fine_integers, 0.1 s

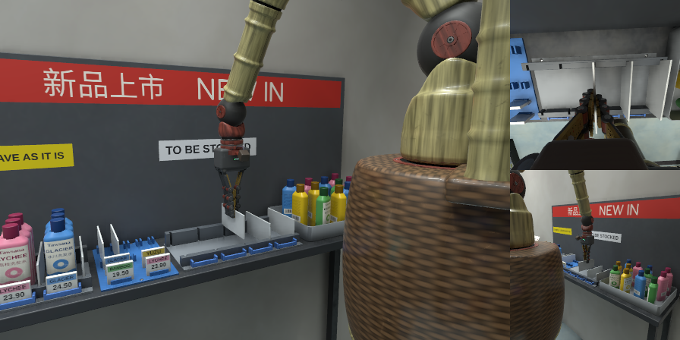R 574 -60 101, 0 0 -100, -42 -91 0, 3. Base. Camera -35 662 368, 58 -80 -16, -81 -59 0
57409,-6044,10094,30674,-6684,-44,264,0,0,0

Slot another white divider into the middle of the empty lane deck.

57410,-6040,9591,30667,-6680,-35,0,-13,-21,0
